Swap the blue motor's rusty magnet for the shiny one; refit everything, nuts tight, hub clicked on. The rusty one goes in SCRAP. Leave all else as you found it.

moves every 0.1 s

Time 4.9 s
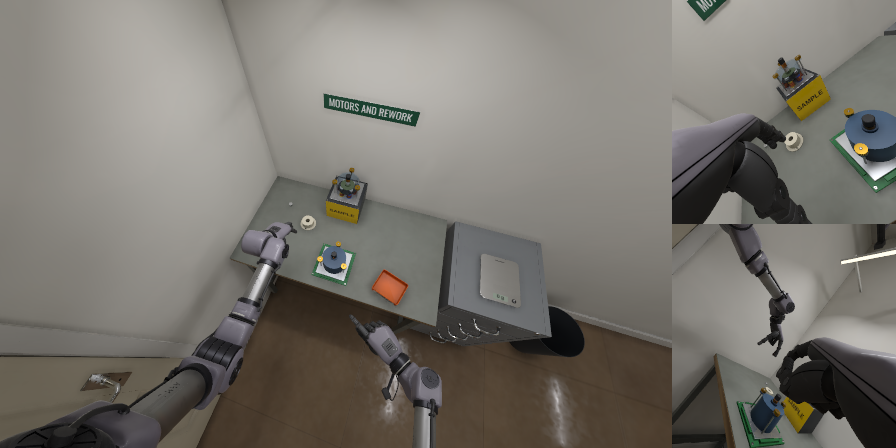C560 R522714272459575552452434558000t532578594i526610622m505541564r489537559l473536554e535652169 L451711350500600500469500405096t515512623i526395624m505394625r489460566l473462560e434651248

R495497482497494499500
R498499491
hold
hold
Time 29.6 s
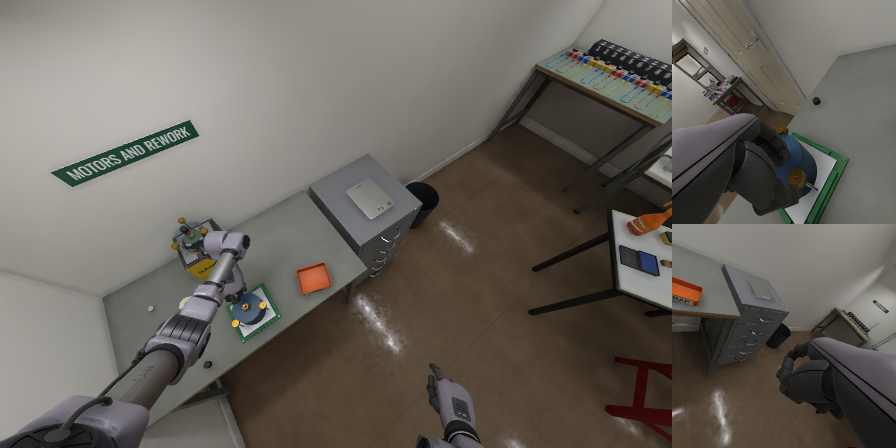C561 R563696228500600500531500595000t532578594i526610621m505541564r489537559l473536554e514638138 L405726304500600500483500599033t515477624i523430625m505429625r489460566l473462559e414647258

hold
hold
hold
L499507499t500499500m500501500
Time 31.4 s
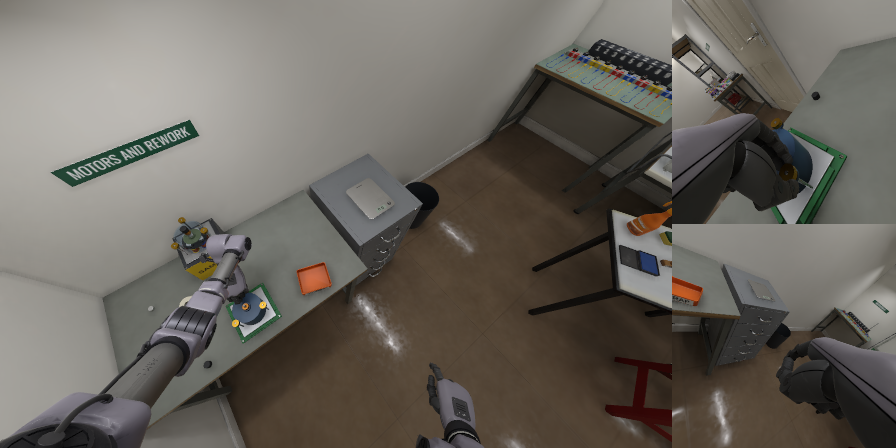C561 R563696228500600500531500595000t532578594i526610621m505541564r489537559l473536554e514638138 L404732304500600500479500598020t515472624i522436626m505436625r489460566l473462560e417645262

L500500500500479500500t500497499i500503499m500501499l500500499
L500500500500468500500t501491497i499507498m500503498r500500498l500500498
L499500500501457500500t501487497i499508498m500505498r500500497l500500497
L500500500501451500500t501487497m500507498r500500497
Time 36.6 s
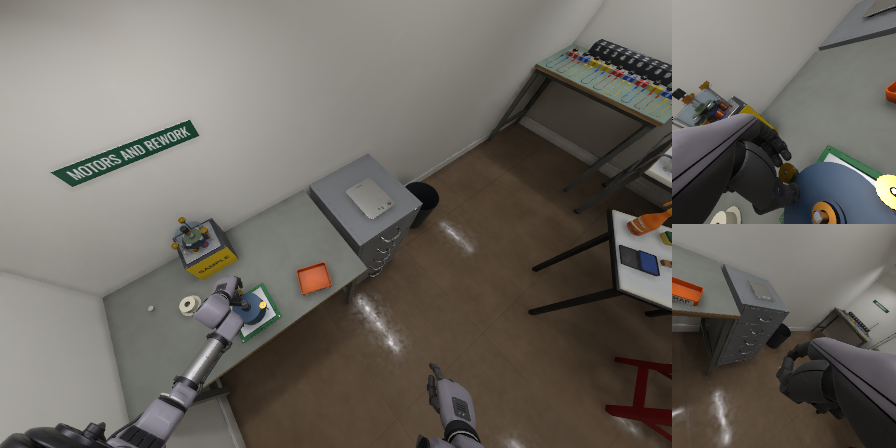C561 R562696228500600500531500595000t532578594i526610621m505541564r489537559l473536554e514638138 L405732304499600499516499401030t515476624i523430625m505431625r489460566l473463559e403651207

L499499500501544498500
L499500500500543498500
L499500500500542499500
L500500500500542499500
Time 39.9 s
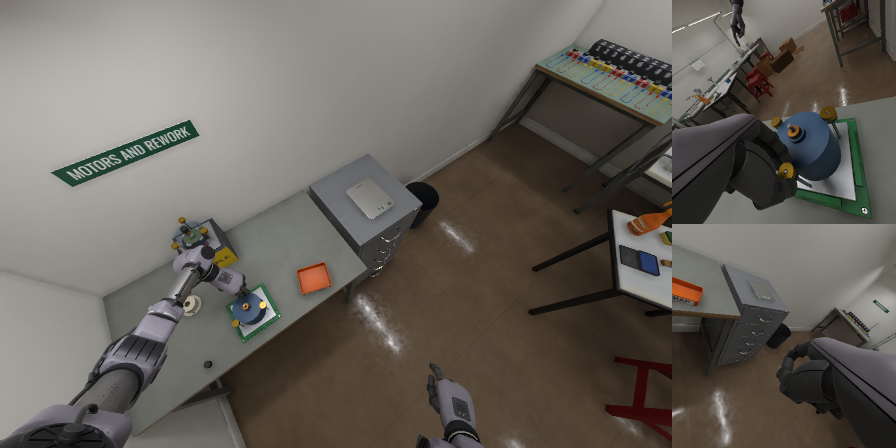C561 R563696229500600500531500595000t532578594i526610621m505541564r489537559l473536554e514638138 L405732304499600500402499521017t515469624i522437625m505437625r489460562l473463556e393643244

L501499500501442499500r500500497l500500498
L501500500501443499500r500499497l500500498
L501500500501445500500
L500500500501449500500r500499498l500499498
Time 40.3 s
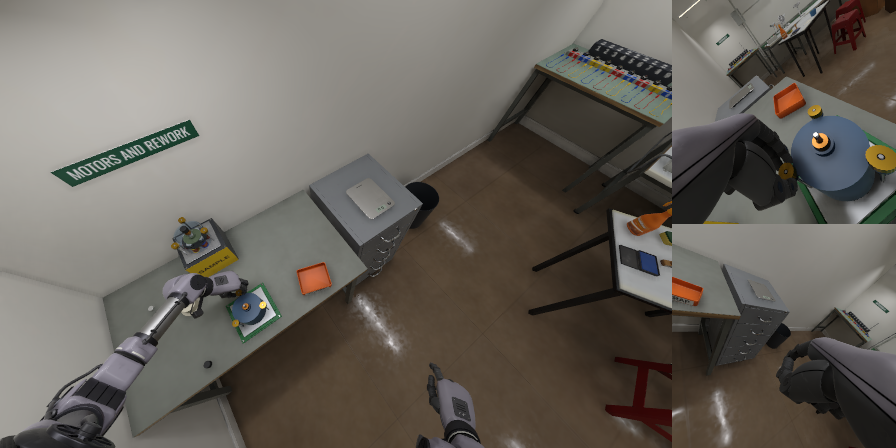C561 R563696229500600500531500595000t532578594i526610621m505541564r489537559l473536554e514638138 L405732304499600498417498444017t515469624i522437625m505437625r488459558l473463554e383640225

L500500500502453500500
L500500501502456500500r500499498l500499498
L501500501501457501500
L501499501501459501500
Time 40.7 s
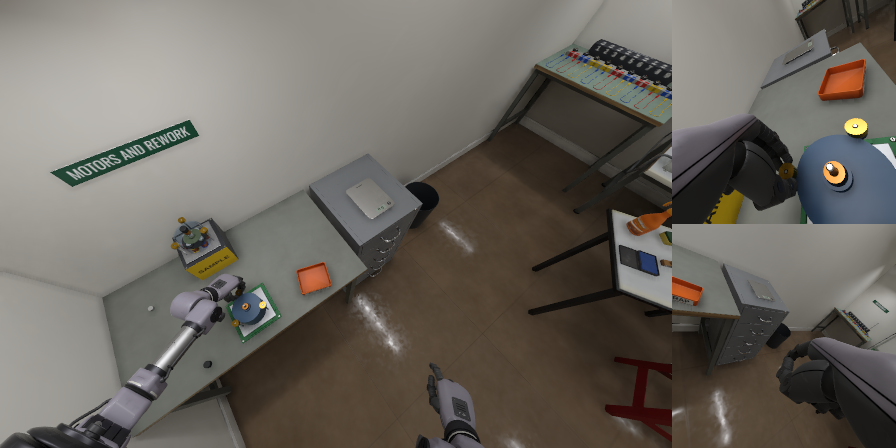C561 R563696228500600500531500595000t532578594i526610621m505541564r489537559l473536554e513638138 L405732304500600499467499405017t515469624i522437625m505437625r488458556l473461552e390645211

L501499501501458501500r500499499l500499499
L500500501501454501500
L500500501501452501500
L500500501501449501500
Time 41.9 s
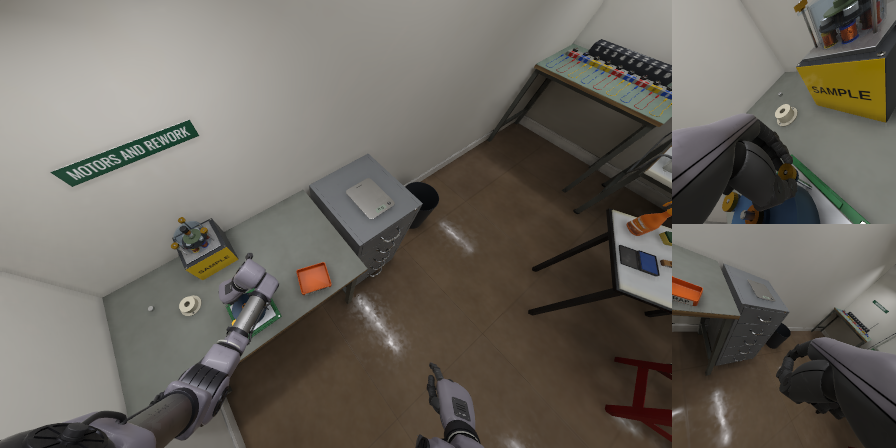C561 R563696228500600500531500595000t532578594i526610621m505541564r489537559l473536554e513638138 L405732305500600501594499534017t514470624i522438625m505437625r488457555l472460551e426656236

L499499500499443500500
L500499500499454499500t504484495m500509496l500499500
L500499500499465499500
L500499500499481499500
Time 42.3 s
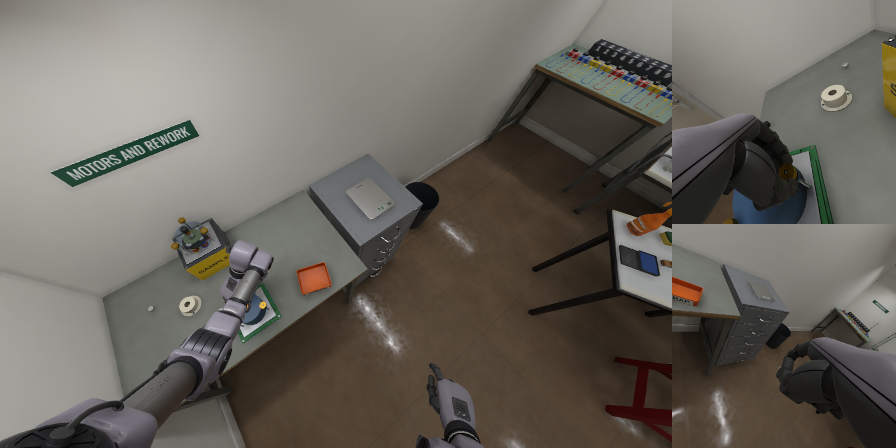C561 R563696228500600500531500595000t532578594i526610621m505541564r489537559l473536554e514638138 L405732305500600501553499585017t515470624i522438625m505437625r488457555l472460551e426652252

hold
hold
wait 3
L499499501
hold
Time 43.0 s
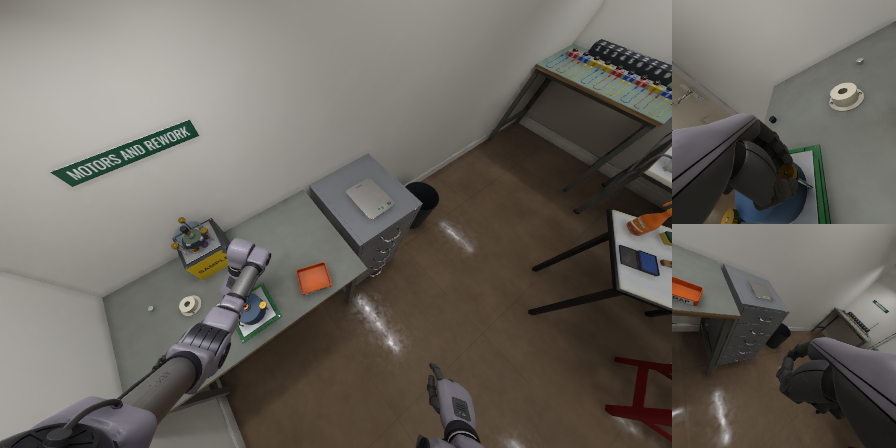C561 R563696228500600500531500595000t532578594i526610621m505541564r489537559l473536554e513638138 L405731305500600500547500588017t515470624i522438625m505438625r488457555l472460551e425651253

hold
L500499501500504500500t501492498i500503499m500504498
L500499501500511500500t500501500i500501500m500501500
L500499501500521500500i500499500m500499500
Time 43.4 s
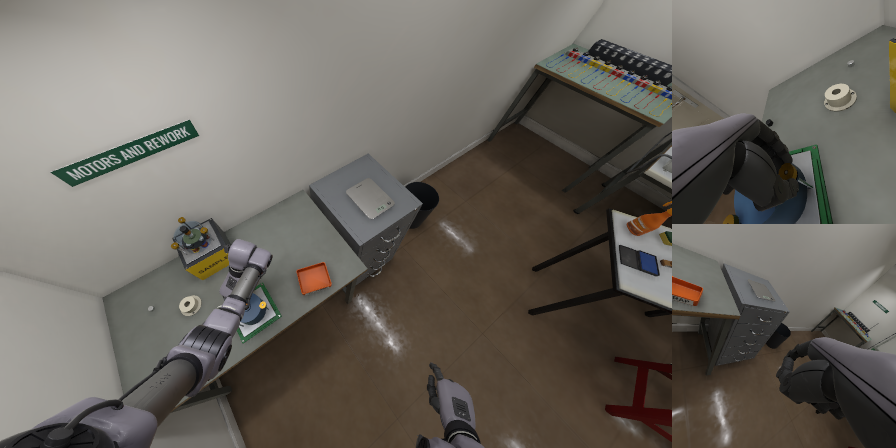C561 R563696228500600500531500595000t532578594i526610621m505541564r489537559l473536554e513638138 L405731305500600500556500583020t515471624i522436625m505437625r488457555l472460551e426651252

L500499501500531500500
L501500500500543500500t500501500i500499500m500499500
L501501500501552500500i500499500
L501501500501556500500t500504500i500496500m500496499
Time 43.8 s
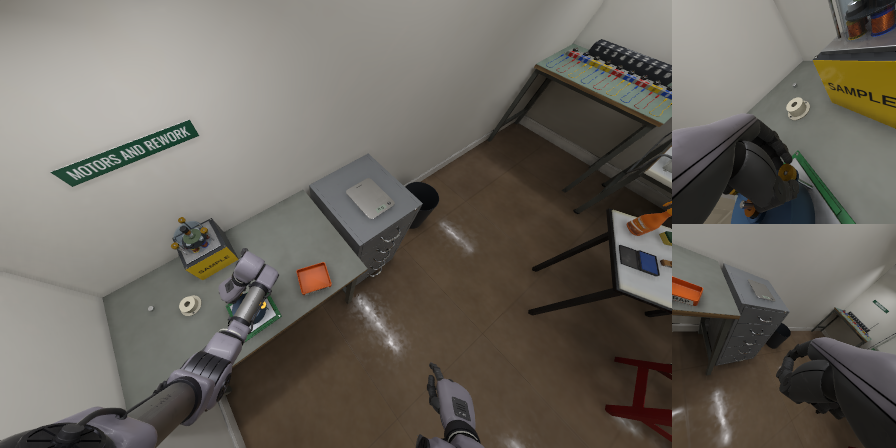C561 R563696229500600500531500595000t532578594i526610621m505541564r489537559l473536554e513638138 L405731305501600500594499533022t515472624i522435625m505435626r488457555l472460551e427656239

L501501500501558500500
L501501499500556500500i500497500m500496500r500501502l500501502
L501500499501556500500i500498500r500502506l501502505
L500500499501557500500i500498500r500503507l501503506
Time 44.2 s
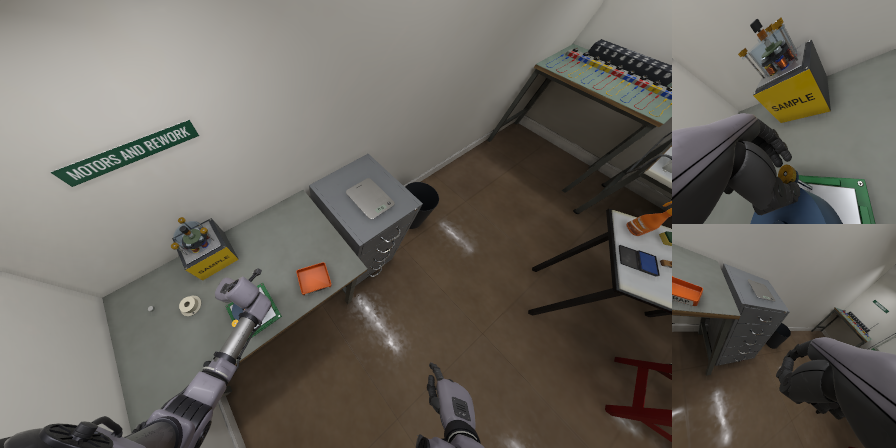C561 R563696229500600500531500595000t532578594i526610621m505541564r489537559l473536554e514638138 L405731305500600499589500453029t515475624i522431625m505430625r488459559l473461554e420657219

L500500498501556500500r500502506l500501505
L500500499501556499500r500501505l500500504
L500500499500556499500t500501500r500500503
L499500499500552499500
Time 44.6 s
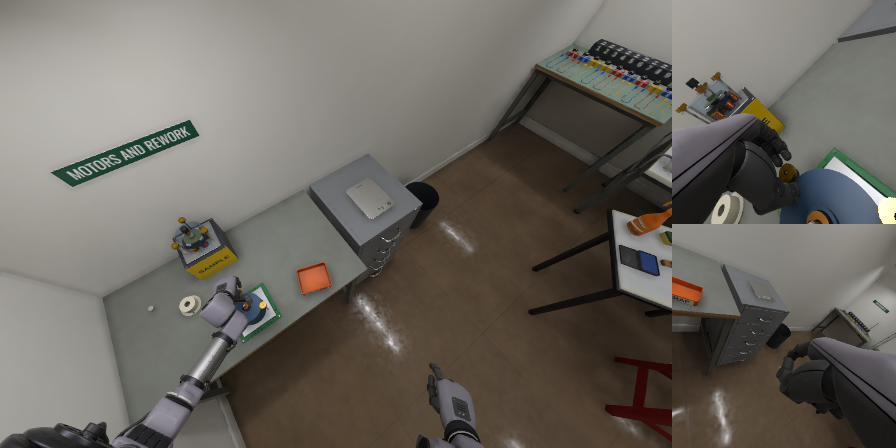C561 R562696228500600500531500595000t532578594i526610621m505541564r489537559l473536554e514638138 L405731304499600499529499404030t515476624i523430625m505430625r489460565l473462559e406652207

L499500500501547499500r500500501
L499500500500544498500
L499500500500543498500
L499500500500542499500
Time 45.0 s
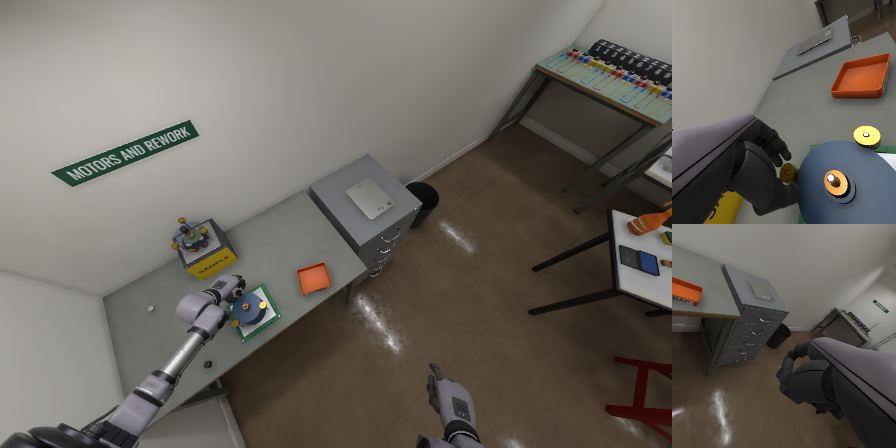C561 R562696229500600500531500595000t532578594i526610621m505541564r489537559l473536554e514638138 L405731304499600500467500406031t515476624i523430625m505430625r489460566l473462559e392646210

L499500499499542499500
L500500500499543499500
L500499501499545499500
L500499501499549498500
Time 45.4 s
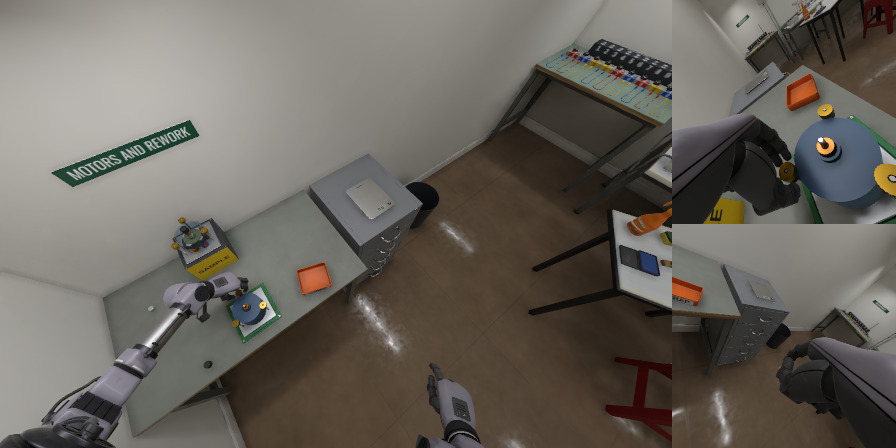C561 R563696228500600500531500595000t532578594i526610621m505541564r489537559l473536554e514638138 L405732304498600501418499443031t515476624i523430625m505430625r489460566l473462559e383640222

L500498501498554498500
L500498501498557498500
L501498501498557499500
L501499500499556499500
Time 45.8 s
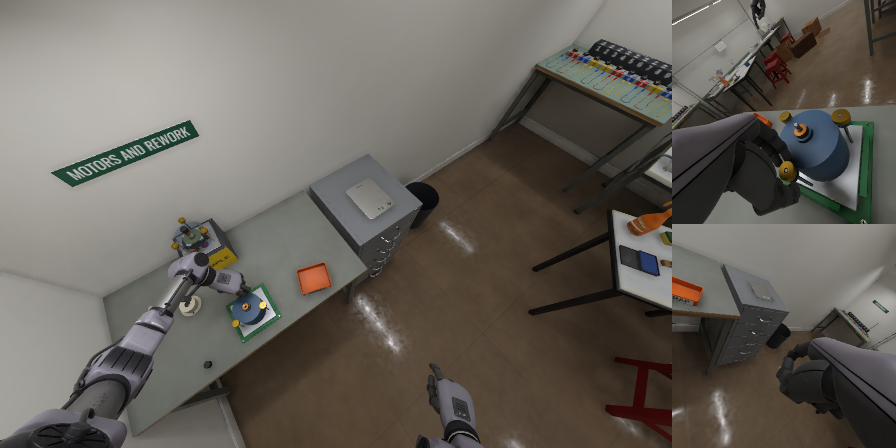C561 R563696229500600500531500595000t532578594i526610621m505541564r489537559l473536554e513638138 L405732304499600501402499520031t515476624i523430625m505430625r489460566l473462559e390642241

L500499500498556500500
L500499500498557500500
L502498501498555500500
L502498500498545500500
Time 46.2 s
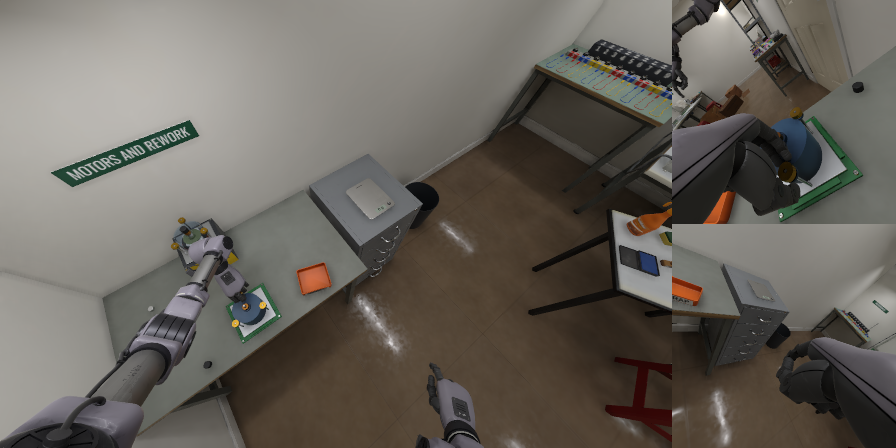C561 R563696229500600500531500595000t532578594i526610621m505541564r489537559l473536554e513638138 L404731304501600501445499583031t515476624i523430625m505430625r489460566l473462559e407644258

L501499500498532501500
L500499500499517501500
hold
hold
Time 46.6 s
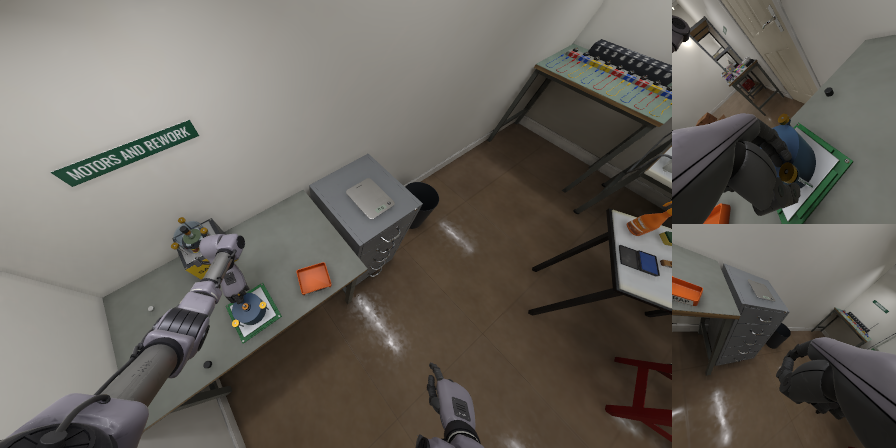C561 R562696228500600500531500595000t532578594i526610621m505541564r489537559l473536554e513638138 L404731304500600501464500593031t515476624i523430625m505430625r489460566l473462559e414645261

hold
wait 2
L500501499
hold
hold
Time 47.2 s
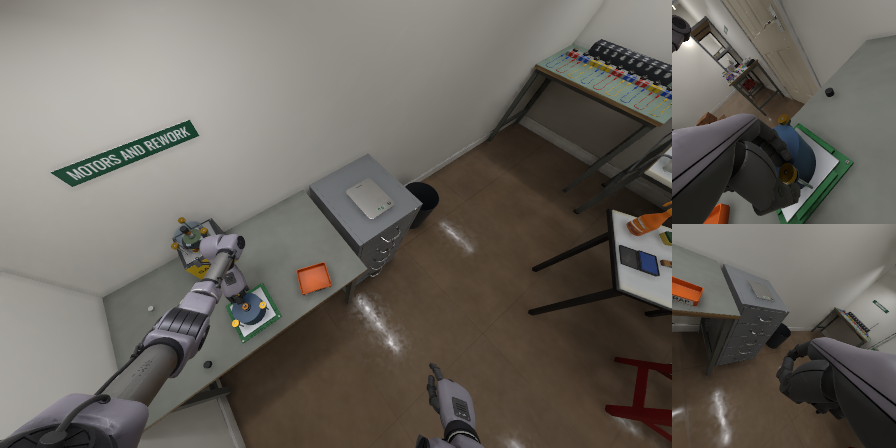C561 R563696229500600500531500595000t532578594i526610621m505541564r489537559l473536554e513638138 L404731304500600500464500593031t515476624i523430625m505430625r489460566l473462559e414645261

hold
Lt500499501i500501500m500502500
Lt500497501i500504500m500505500
L500500500500499500500t500496500m500505500
L500500500500497500500t500494500i500504500m500505500
L500500500500494500500t500495500i500504500m500505500
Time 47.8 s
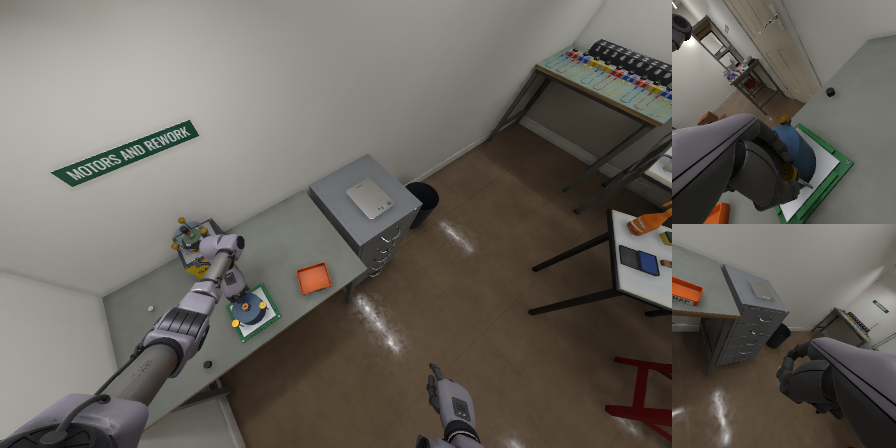C561 R563696228500600500531500595000t532578594i526610621m505541564r489537559l473536554e514638138 L404731304500600500462500593022t515472624i522434625m505435625r489460566l473462559e414645261

L500500500500489500500t500496500i500504500m500505500
L500500500500478500500t500501500i500505500m500500499
L500500500500467500500t500495499i500501500m500503499
L500500500500457500500t501488497i500504499m500506498r500499498l500500498
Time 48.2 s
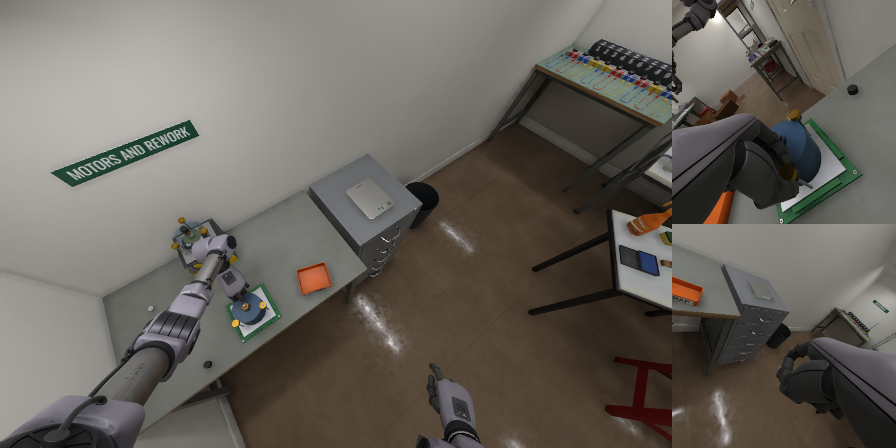C561 R563696228500600500531500595000t532578594i526610621m505541564r489537559l473536554e514638138 L405731304500600500443500582020t515472625i522437626m505436626r489460566l473462559e408644258

L500500500501449500500t502481494i500507497m500509496r500500497
L500500500501445499500t502482494i499508497m500509496r500500497l500500498
L500500499501444499500r500500497l500500498
L501500500500444499500r500500497l500500498
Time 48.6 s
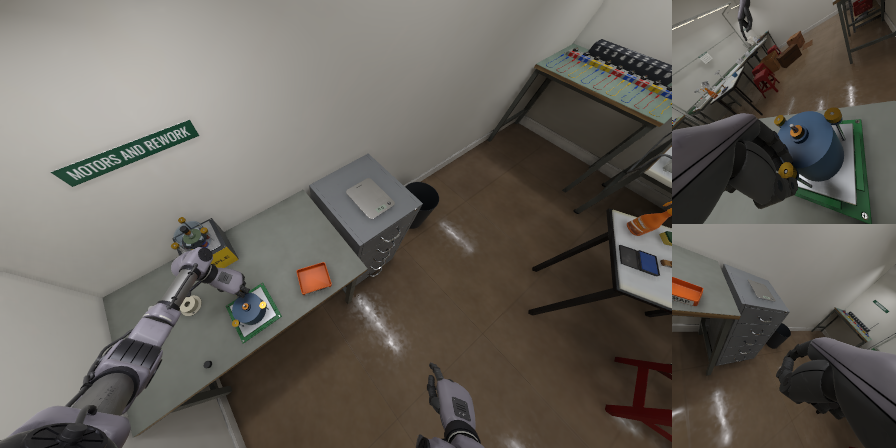C561 R562696228500600500531500595000t532578594i526610621m505541564r489537559l473536554e514638138 L405732304499600500401499514017t515469624i522436625m505437625r489460562l473462557e391642243

L501500500501445499500t502484495i499509497r500500497l500500498
L501500500501444499500r500500497l500500498
L501500500501446500500
L501500500501450500500r500499497l500499498
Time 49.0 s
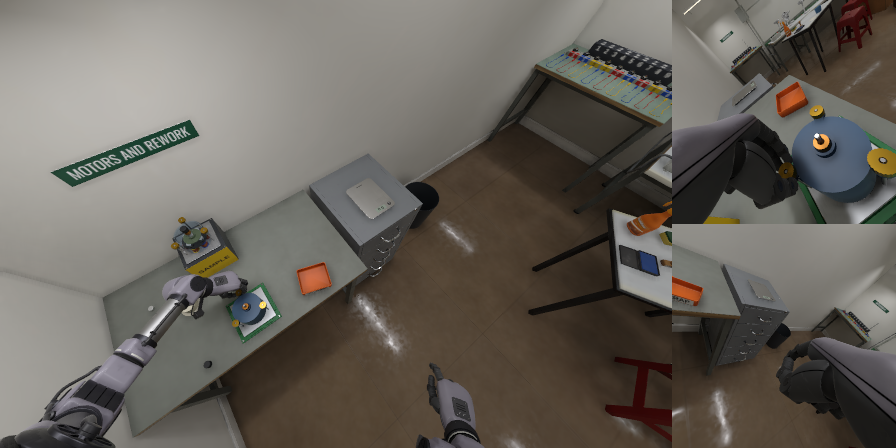C561 R562696229500600500531500595000t532578594i526610621m505541564r489537559l473536554e514638138 L405732304499600498419499441017t515469624i522437625m505438625r489460559l473462554e383640224

L501500500502453500500
L500500501501456500500
L501499501501458501500r500499499l500499498
L501499501501459501500
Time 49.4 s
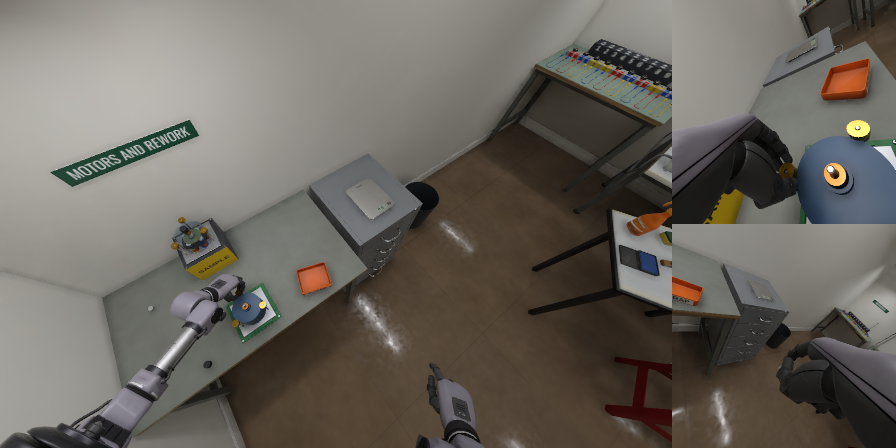C561 R563696228500600500531500595000t532578594i526610621m505541564r489537559l473536554e513638138 L405731304501600498470499405017t515469624i522437625m505438625r488459556l472461552e391645211

L501500501501458501500
L501500501501455501500
L500500501501452501500
L500500501501449501500
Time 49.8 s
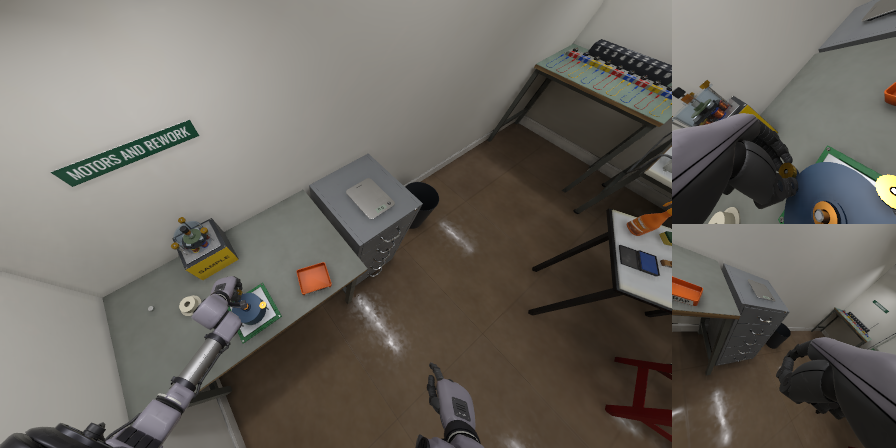C561 R563696228500600500531500595000t532578594i526610621m505541564r489537559l473536554e513638138 L405731304501600499532499405017t515469624i522437625m505438625r488458556l472460551e404651207

L500500501500446501500
L500499502500444501500
L499499501500445501500
L499500501499445501500
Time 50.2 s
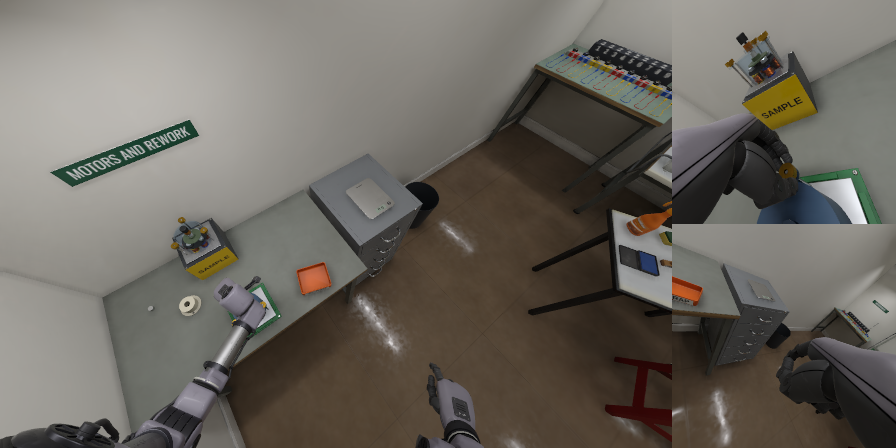C561 R563696228500600500531500595000t532578594i526610621m505541564r489537559l473536554e513638138 L405731304501600501589499454017t515469624i522437625m505438625r488458556l472460551e418656216

L499500501499444501500
L499499501499445501500
L499499501499444501500
L499499500499444500500
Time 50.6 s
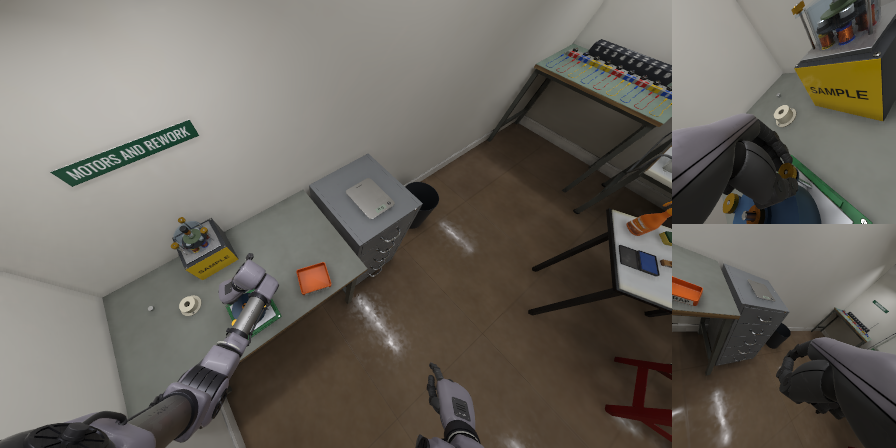C561 R563696228500600500531500595000t532578594i526610621m505541564r489537559l473536554e513638138 L405731305500600501595499531017t515469624i522437625m505438625r488458556l472460551e426656235

L499499500499448500500
L499499500498457500500
L499499500498470500500
L499499500499484499500
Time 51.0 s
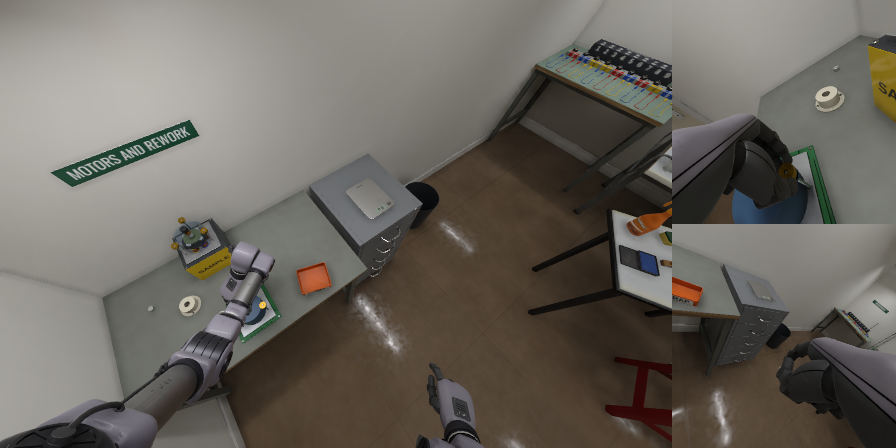C561 R563696229500600500531500595000t532578594i526610621m505541564r489537559l473536554e513638138 L405731305500600501563500578017t515469624i522437625m505438625r488458556l472460551e426652250

hold
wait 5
L499499500
hold
hold
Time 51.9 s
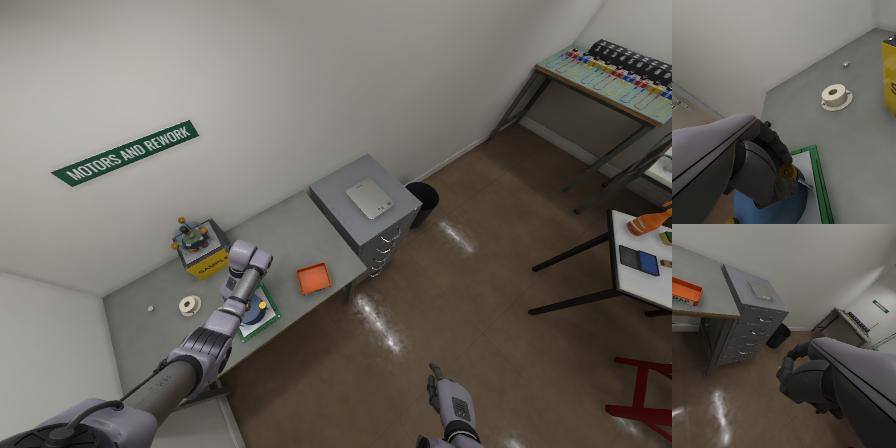C561 R563696228500600500531500595000t532578594i526610621m505541564r489537559l473536554e513638138 L405731305501600500556500583017t515469624i522437625m505438625r488458556l472460551e426652251

L499499500500504501500t501489497i500505499m500505498r500499500
L499499500500511501500t500497500i500501500m500501500r500499500
L499499500500521500500t500501500i500499500m500499500r500501500
L500500501500532500500r500501500
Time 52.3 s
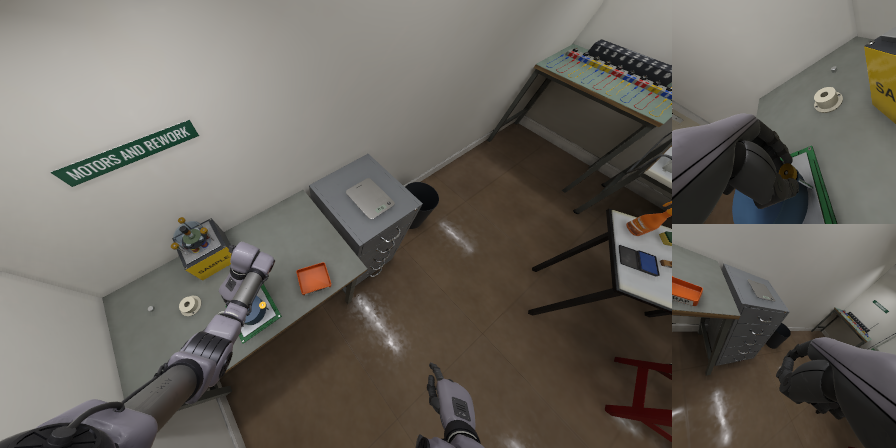C561 R563696229500600500531500595000t532578594i526610621m505541564r489537559l473536554e513638138 L404731305500600500569500573019t515471625i522437625m505437626r488458556l472460551e426653248

L500500500500543500500i500499500m500499500
L501501500500552500500t500500499i500498500
L501501499500558500500t500503500i500496500m500497500
L501501498501557500500t499505499i500495500m500494499r500501504l500501503
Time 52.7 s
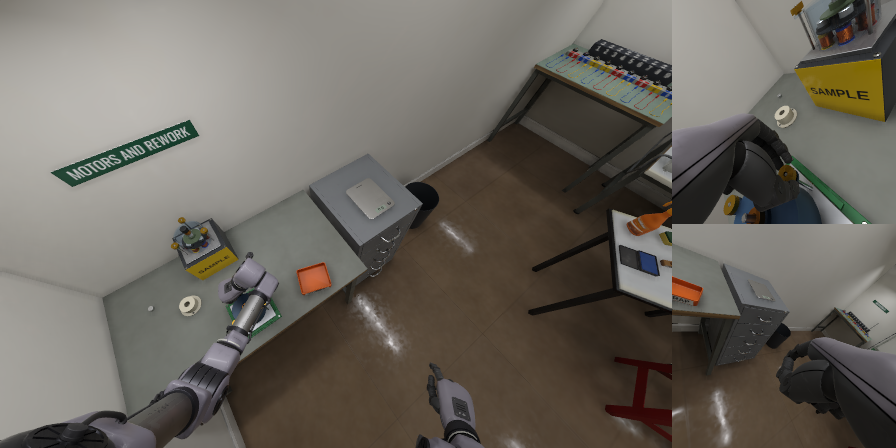C561 R563696228500600500531500595000t532578594i526610621m505541564r489537559l473536554e513638138 L404731305500600499597500522022t515473624i522435625m505435626r488458556l472460551e425657231

L501500499501558500500t499505500r500501505l500501504
L501500499501558500500t500502500m500497500r500501507l500501505
L501500500501558499500r500501506l500501505
L500500499500557499500
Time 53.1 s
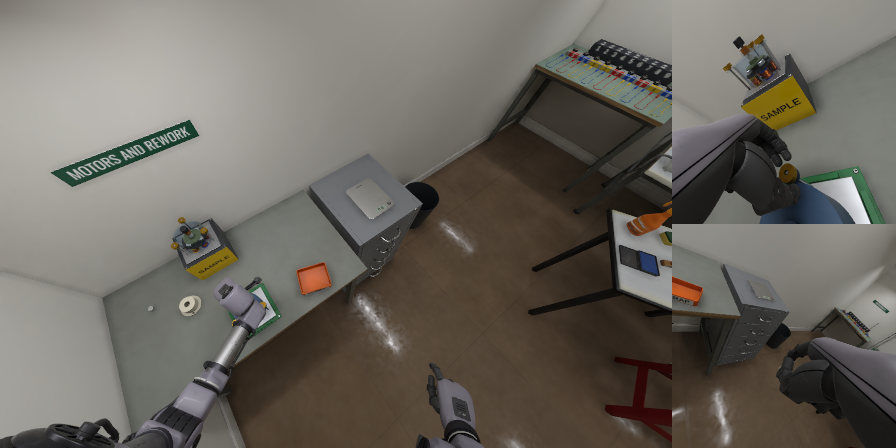C561 R563696228500600500531500595000t532578594i526610621m505541564r489537559l473536554e514638138 L405731305499600499582500443032t515477624i522431625m505430625r489460562l473461556e415655212

L500499499500558499500r500500502l500501503
L501499499501558499500
L500499500501550498500r500500501
L500500500501546498500
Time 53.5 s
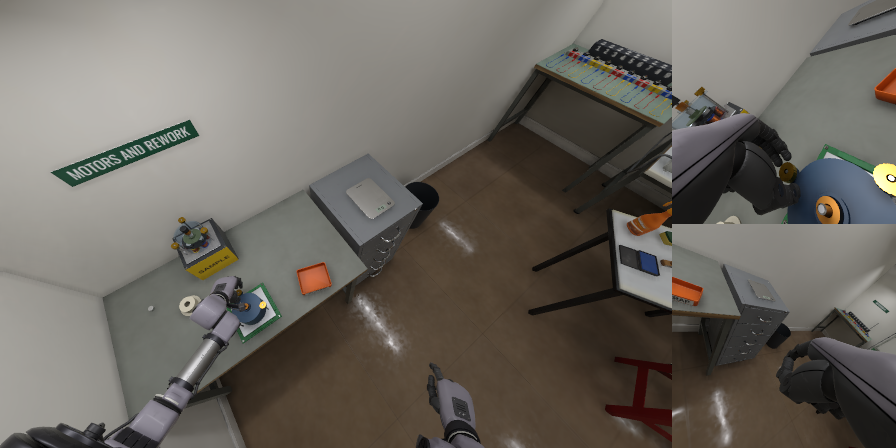C561 R563696228500600500531500595000t532578594i526610621m505541564r489537559l473536554e514638138 L405731304499600499508499400031t515476624i522431625m505430625r489460566l473463560e399649207

L499500501500542499500
L499500500500541499500
L500499501500541499500
L500499500499543499500
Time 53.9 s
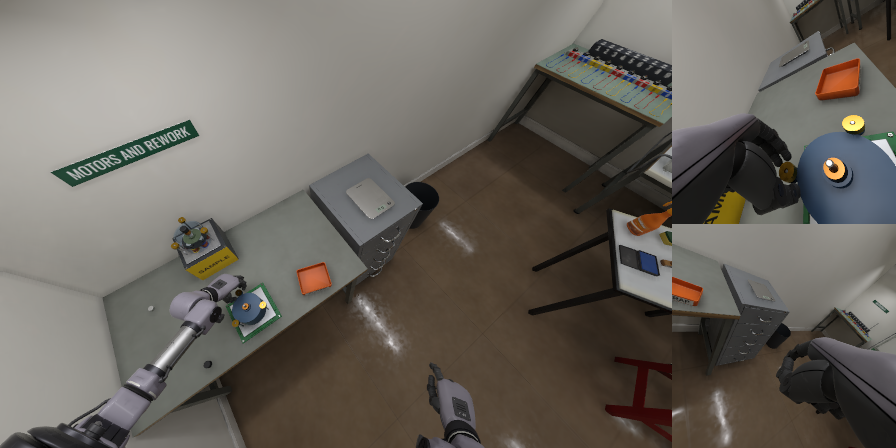C561 R562696229500600500531500595000t532578594i526610621m505541564r489537559l473536554e514638138 L405731304498600500450499413031t515476624i522431625m505430625r489460566l473463560e387643214

L500499500499544499500
L501498501499547498500
L501498501499551498500
L500498501499555498500
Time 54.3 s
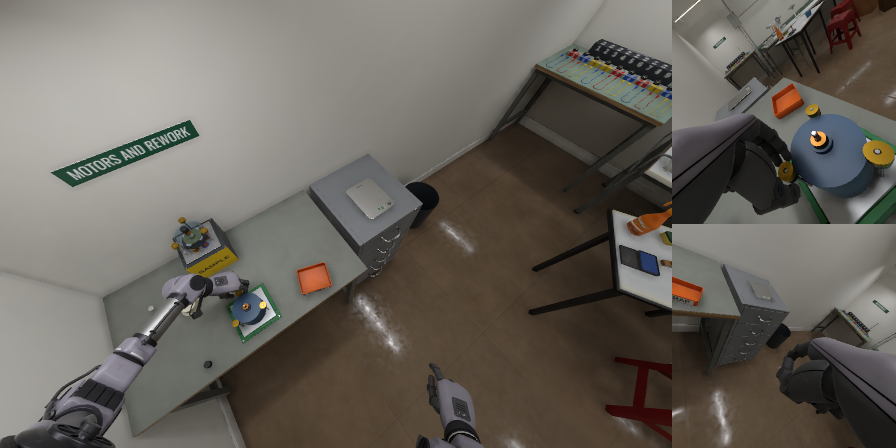C561 R562696228500600500531500595000t532578594i526610621m505541564r489537559l473536554e514638138 L405732304498600500411499455031t515476624i522431625m505430625r489460566l473463560e383640229

L500499501499557499500
L501499502499557499500
L501499501498557500500
L501498501498559500500
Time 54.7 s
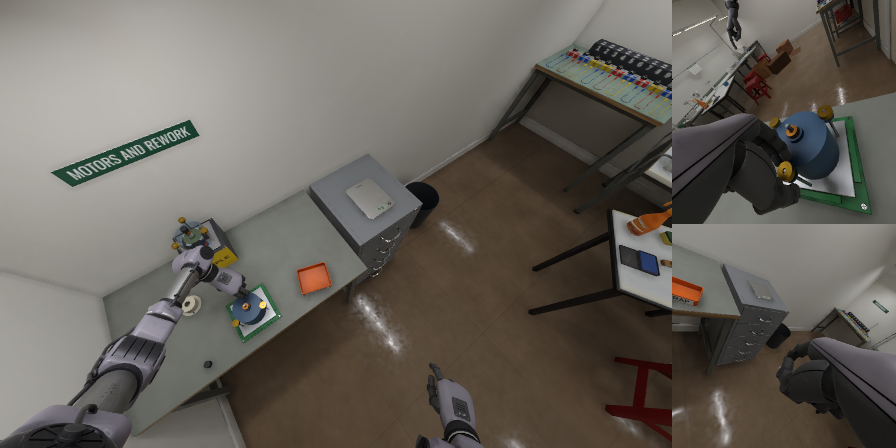C561 R563696228500600500531500595000t532578594i526610621m505541564r489537559l473536554e513638138 L404732304500600502410499543031t515476624i522431625m505430625r489460566l473463560e397643249

L501499501498557500500
L502499500498556500500
L502499501499547501500
L502499500499534501500
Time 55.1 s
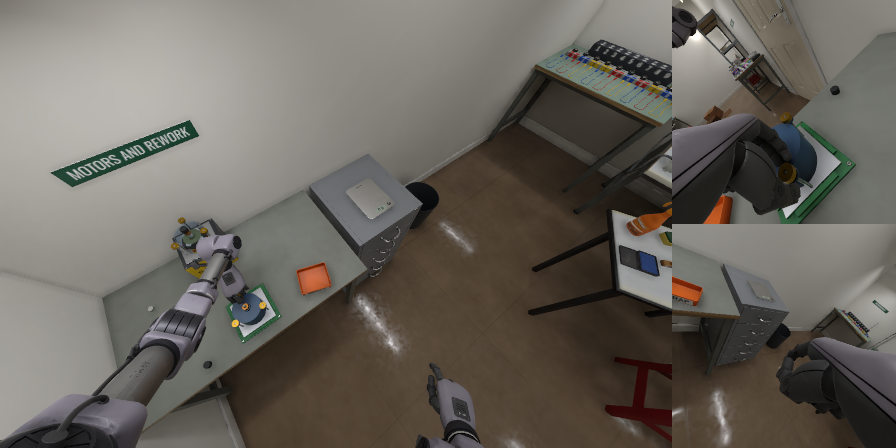C561 R563696229500600500531500595000t532578594i526610621m505541564r489537559l473536554e513638138 L404731304501600501458499591031t515476624i522431625m505430625r489460566l473463560e413645260

L501499500499520501500
hold
hold
hold
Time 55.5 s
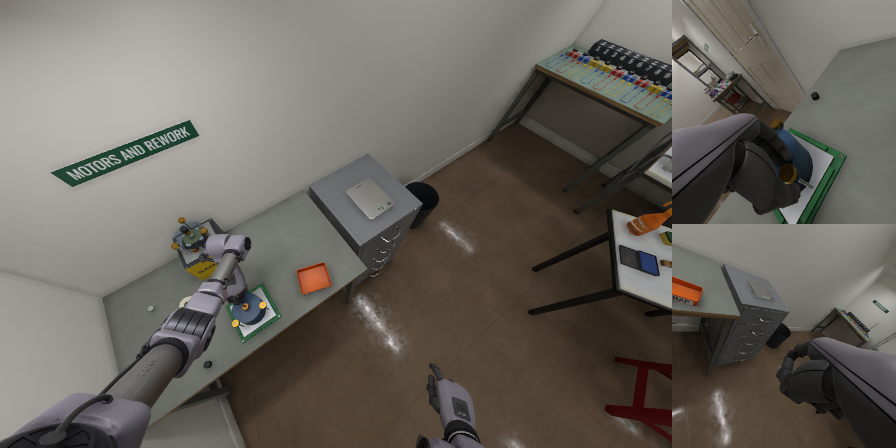C561 R563696229500600500531500595000t532578594i526610621m505541564r489537559l473536554e513638138 L404731304500600500481500598031t515476624i522431625m505430625r489460566l473463560e417646261

L500500500
hold
L500501500
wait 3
Lt500497500i500502500m500504500
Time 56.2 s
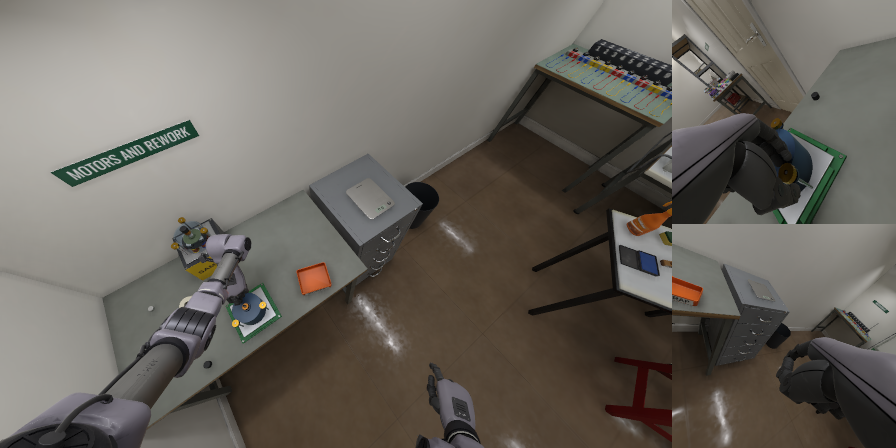C561 R563696228500600500531500595000t532578594i526610621m505541564r489537559l473536554e514638138 L404731304500600500481500598031t515476624i522431625m505430625r489460566l473463560e417645261

L500500500500499500500t500495500i500504500m500505500
Lm500505500
L500500500500497500500t500496500i500504500m500505500
L500500500500494500500t500496500i500504500m500505500
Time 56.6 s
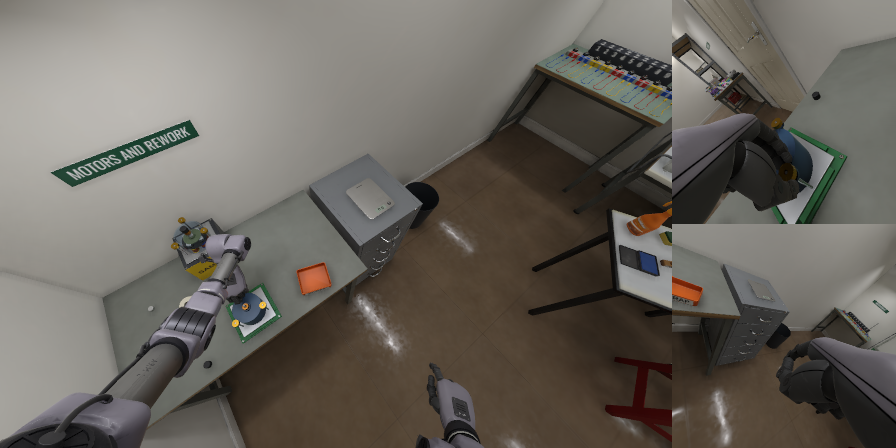C561 R563696228500600500531500595000t532578594i526610621m505541564r489537559l473536554e514638138 L404731304500600500479500598021t515472624i522435625m505435625r489460566l473463560e417645261

L500500500500489500500t500499500i500504500m500503500
L500500500500479500500i500499500m500501499
L500500500500468500500t501493498i500502499m500504498r500500499l500500499
L499500500500457500500t501487496i500505498m500507497r500500497l500500497
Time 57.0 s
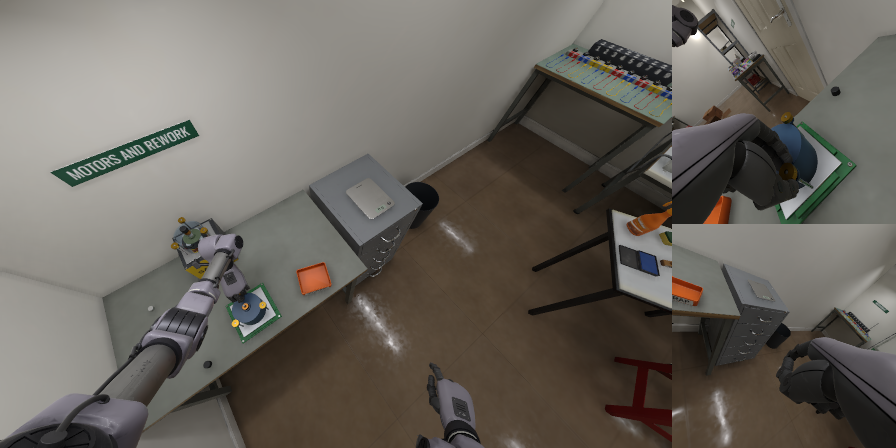C561 R563696229500600500531500595000t532578594i526610621m505541564r489537559l473536554e514638138 L405731304499600500452500588019t515471624i522436625m505437625r489460566l473463560e412644260

L500500499500450500500t502483495i499508498m500509497
L500499499501446499500r500500497l500500497
L500499499501444499500i499508498r500500497l500500498
L500499500501445499500r500500497l500500498
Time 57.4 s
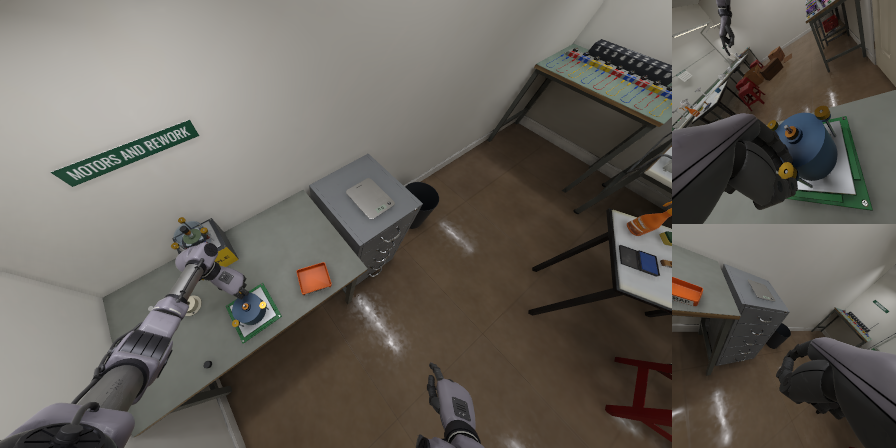C561 R562696228500600500531500595000t532578594i526610621m505541564r489537559l473536554e514638138 L405731304499600500405499532017t515469624i522437625m505437625r489460562l473463556e395643247

L501500500500446499500r500500497l500500498
L501500500501444499500
L501500500501445500500r500499497l500499498
L501500500501448500500
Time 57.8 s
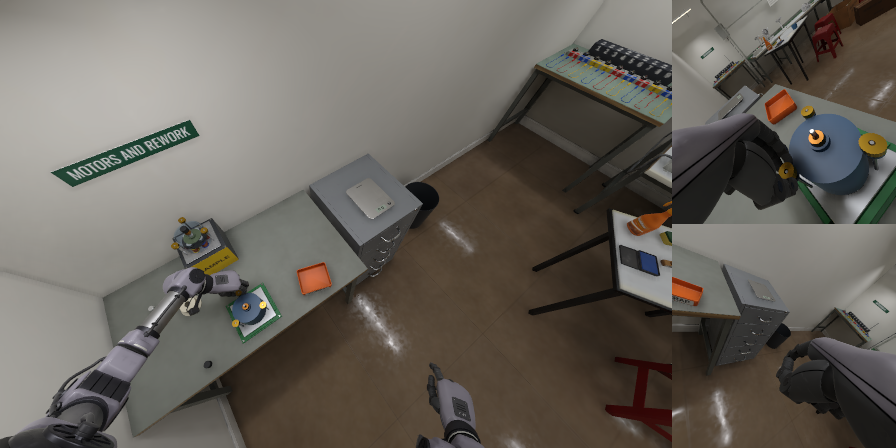C561 R562696228500600500531500595000t532578594i526610621m505541564r489537559l473536554e514638138 L405731304499600499410498456016t515469624i522437625m505438625r489460558l473462553e383640228

L501500500501452500500
L501500500502454500500r500499499l500499499
L500500500502456500500
L501500501501458500500
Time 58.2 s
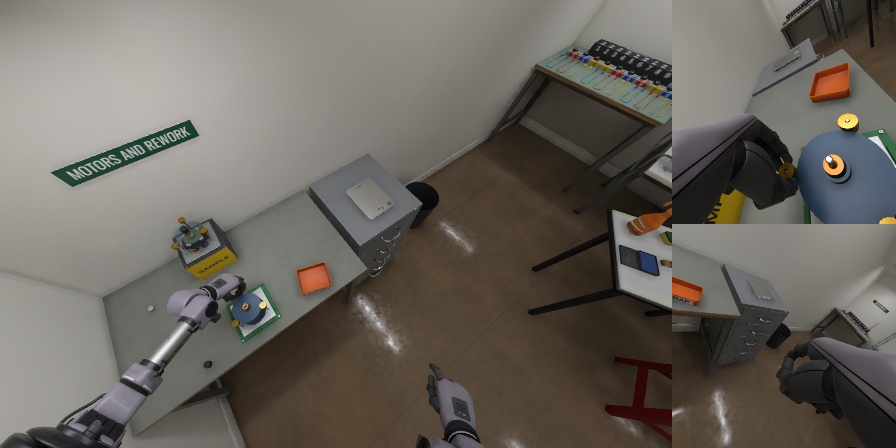C561 R563696228500600500531500595000t532578594i526610621m505541564r489537559l473536554e513638138 L405731304500600499456499410016t515469624i522437625m505438625r488458557l473461552e387643213

L501500501501458501500r500499499l500499499
L501500501501458501500
L501500501501456501500
L501500501501451501500
